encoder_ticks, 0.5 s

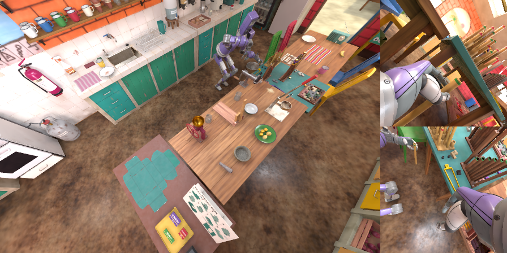R joints 15 134 40 118 129 -73 10, 402 -199 956, -40 -31 -86, 68 54 -50, 14, tips 15 26 124, 15 68 125, 6 44 74, -10 40 66. L joints 24 16 35 77 117 -69 -16, 429 334 631, 39 -92 0, -92 -39 0, 14, tips 15 -32 124, 21 -61 125, 4 -61 125, -12 -59 121. Torso joints 241. Base. Camera 1281 -1769 2131, -39 25 -89, 62 79 -5
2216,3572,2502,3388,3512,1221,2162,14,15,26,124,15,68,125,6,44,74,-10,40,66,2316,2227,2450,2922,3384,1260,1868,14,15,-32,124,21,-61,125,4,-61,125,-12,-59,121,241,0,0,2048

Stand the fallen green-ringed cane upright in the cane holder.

2362,3379,2580,3508,3542,1254,2086,14,15,26,124,15,68,125,6,44,74,-10,40,66,2249,2264,2493,3120,3384,1319,2037,0,13,-51,117,21,-51,122,4,-54,122,-11,-57,121,241,0,0,2048
